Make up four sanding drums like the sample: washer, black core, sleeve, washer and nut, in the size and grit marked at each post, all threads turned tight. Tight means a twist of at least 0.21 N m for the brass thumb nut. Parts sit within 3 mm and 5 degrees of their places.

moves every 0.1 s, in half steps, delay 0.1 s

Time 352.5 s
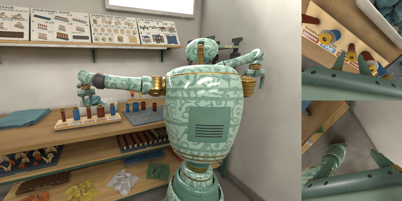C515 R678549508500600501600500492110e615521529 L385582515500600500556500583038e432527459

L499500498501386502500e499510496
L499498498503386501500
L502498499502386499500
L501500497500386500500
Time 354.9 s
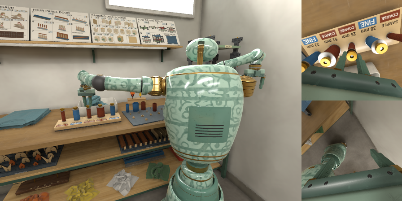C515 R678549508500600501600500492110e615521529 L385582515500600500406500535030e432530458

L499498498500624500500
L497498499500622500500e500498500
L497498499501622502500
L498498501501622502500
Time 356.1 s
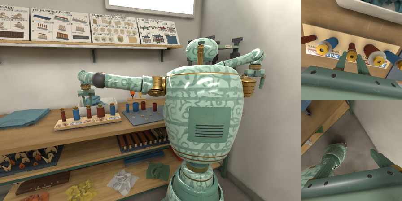C515 R678548508501600501600500492110e614521529 L385582514500600500599500513030e432525459

L499498503500622500500
L499496504500622500500
L501496504500622500500
L501496504500622500500e500498500
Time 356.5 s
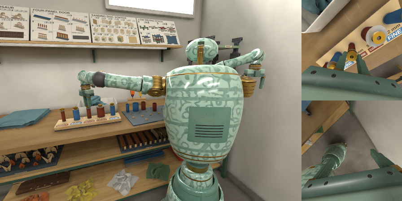C515 R678548508501600501600500492110e614521529 L385582514500600499573499432030e432524459

L501496502500624500500
L501496502500624500500
L501496502500600500500
L501496502500554500500
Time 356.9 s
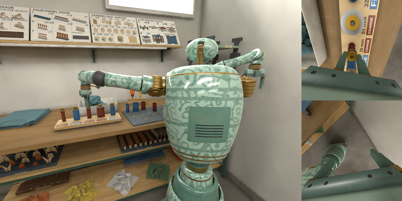C515 R678548508501600501600500492110e615521529 L385582514500600500494500400030e432523459

hold
hold
L500498500500500500500
hold
hold
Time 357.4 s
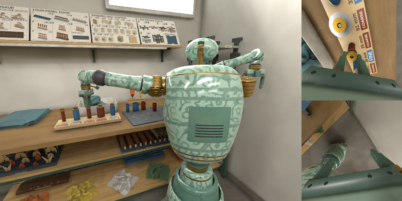C515 R678548508500600501600500492110e615521529 L385582514500600500480500402030e432523459

hold
L500498500500498500510
L500498500500498500508
L502500499
L502498499500468500500
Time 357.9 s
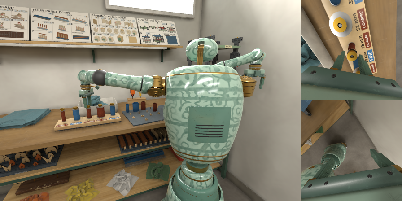C515 R678548508500600501600500492110e615521529 L385582515500600500480500402038e432523459

L503496501500422500500
L503498501502394499500
L500500500503388501500
L499498498501386502500e499510496
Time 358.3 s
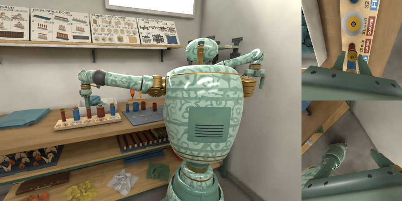C515 R678549508500600501600500492110e615521529 L385582515500600500535500406038e432523459

L499498498500386500500
L502500499502386499500
L502500499502386499500
L500498500502386499500
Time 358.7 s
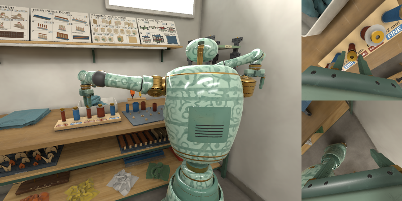C515 R678548508500600501600500492110e615521529 L385582515500600500593500462038e432524459

L500498500502386499500e497512499
L500500500500386500500
L500500500500386500500
L501500497500388500500
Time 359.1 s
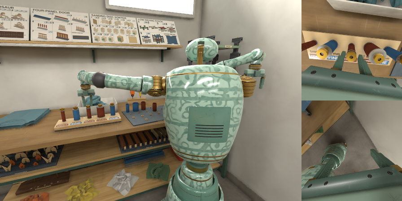C515 R678548508500600501600500492110e615521529 L385582515501600500591499542038e432526459

L502498499500388500500
L500498500500386500500
L500500500501386502500e499508498
L499500498501386502500
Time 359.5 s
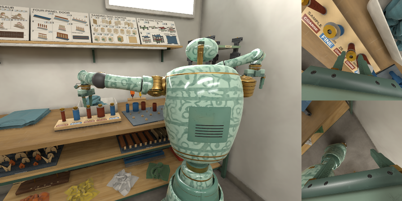C515 R678548508500600501600500492110e615521529 L385582515500600500531500595038e432527459

L501500497502386499500
L499500498502386499500
L500498500500386500500
L500498500500386500500e500508500
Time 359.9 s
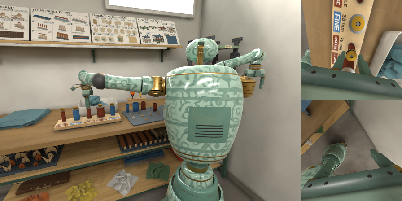C515 R678548508501600501600500492110e615521529 L385582515500600501451499587038e432527458

L502500499500386500500
L501500497502388499500
L499500498502388499500
L499498498500386500500e500510500
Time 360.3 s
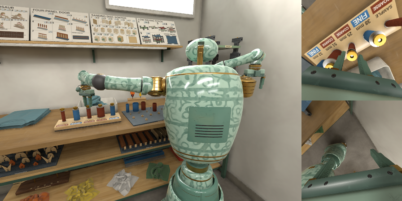C515 R678548508500600501600500492110e615521529 L385582515500600500403499524038e432529458

L502500499500386500500
L500500500500386500500
L499500498500388500484
L500498500502420499500
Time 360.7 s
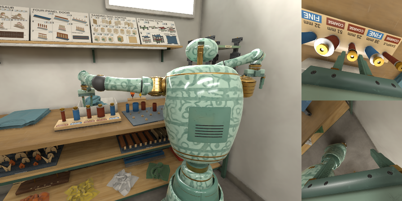C515 R678548508500600501600500492110e615521529 L385582515500600499417499445037e432530459

L502500499502464499500
hold
hold
L502498499500534500490
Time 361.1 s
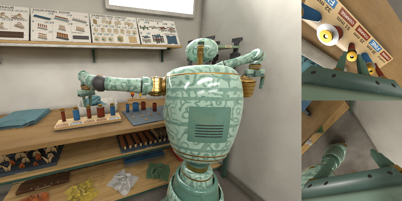C515 R678548508500600501600500492110e615521529 L385582515499600500434500425029e432530458

L502498499500578500500e498504501
L502498499500606500500
L502498499498614501500
L502498499498614501500
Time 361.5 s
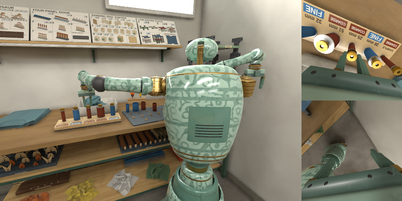C515 R678548508501600501600500492110e615521529 L385582515500600500404500472029e432530458

L502498499498614501500
L500498500498614501500
L500498500500614500500e500500500
L500498500500616500500
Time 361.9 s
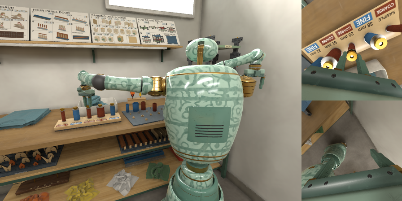C515 R678548508500600501600500492110e615521529 L385582515500600500414500551029e432529458

L500498500500616500500
L500498500500614500500
L500498500500612500500
L498498501501614502500
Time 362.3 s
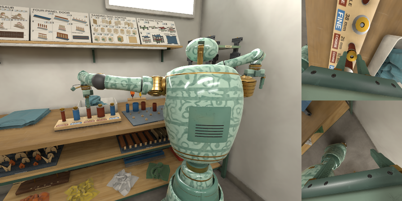C515 R678549508500600501600500492110e615521529 L385582515500600500480500598029e432527458

L499498503501614502500e501496502
L499498503499614503500
L499496503498614501500
L499496503500614500500e501498502
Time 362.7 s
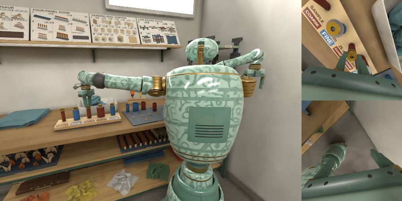C515 R678548508501600501600500492110e614521529 L385582514500600500558500582029e432526459

L499496503500616500500
L499496504503614501500
L501496504503614501500
L501496504500614500500e501496502
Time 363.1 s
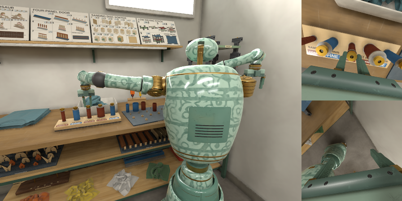C515 R678548508500600501600500492110e615521529 L385583514500600500599500513029e432525459

L501496504500616500500
L501496504500614500500
L501496504500614500500e501496502
L501496504500614500500
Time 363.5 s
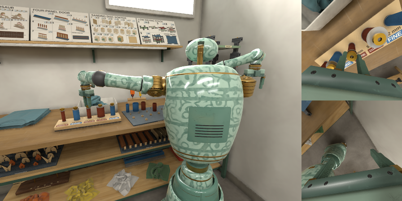C515 R678548508501600501600500492110e615521529 L385583514500600499577499436029e432524459

L501496504500614500500
L501496504499614498500e503498501
L501496504499614498500
L503496503500582500500
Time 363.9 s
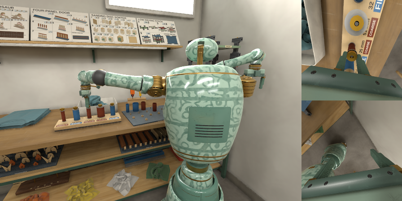C515 R678548508501600501600500492110e615521529 L385583514500600499505499400029e432523459

L503496503500538500500
hold
hold
L502498499500500500500
